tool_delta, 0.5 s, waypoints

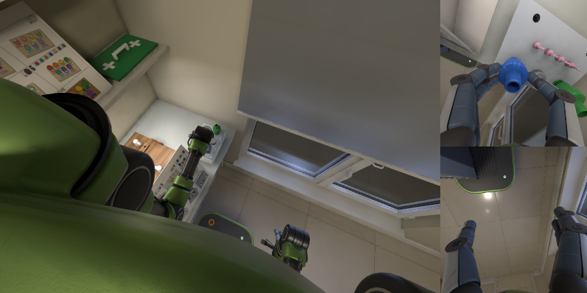R 250 922 -48, 5 99 10, 42 -11 90, 126, tips 0 -75 146, 12 74 147, -12 74 147. L -73 845 451, 0 100 0, 2 0 100, 41, tips 0 30 145, 12 -28 147, -12 -28 146. Base. Head 25 62. Camera 991, 0 88 47, 100 0 0

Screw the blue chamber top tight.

R501500500501500501500i500500500m500500500 L501500499499500503485t500492498i500505499m500504499 B499500500 E505500
